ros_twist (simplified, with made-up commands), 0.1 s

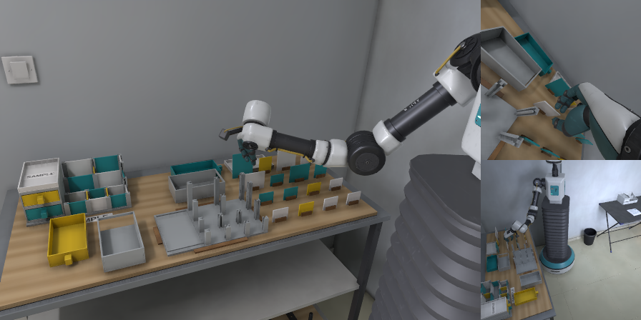R 511 -412 165, -25 -11 -96, 42 -91 0, 16, tips 15 31 124, 23 63 125, 6 62 125, -10 40 66, -21 39 60. Base. Camera 535 656 692, 1 -90 -44, -100 -3 3

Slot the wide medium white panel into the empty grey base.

twist: {linear: {x: -0.032, y: -0.128, z: -0.136}, angular: {x: 0.00, y: 0.00, z: 0.00}}
gripper: {position: 0.016}
thumb: {thumb_x: 0.000, thumb_y: 0.000, thumb_z: 0.000}
index: {index_x: 0.000, index_y: 0.000, index_z: 0.000}
middle: {middle_x: 0.000, middle_y: 0.000, middle_z: 0.000}
ring: {ring_x: 0.000, ring_y: 0.000, ring_z: 0.000}
little: {little_x: 0.000, little_y: 0.000, little_z: 0.000}
cmd_vel: {linear: {x: 0.000, y: 0.000}, angular: {z: 0.00}}
